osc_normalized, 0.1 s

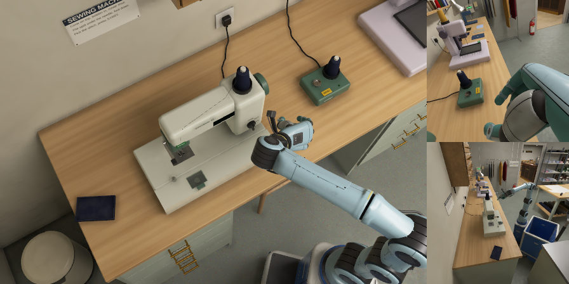R 590 342 1159, 64 26 -72, 33 -94 -5, 22, tips 18 28 148, 18 83 149, 7 52 88, -12 48 79, -25 46 71. Camera -78 388 2432, 38 13 -92, 26 -97 -3

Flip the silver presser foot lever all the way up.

[-0.095, 0.104, -0.034, -0.007, -0.017, 0.109, 0.59, 0.000, 0.000, 0.000, 0.000, 0.000, 0.000, 0.000, 0.000, 0.000, 0.000, 0.000, 0.000, 0.000, 0.000, 0.000]
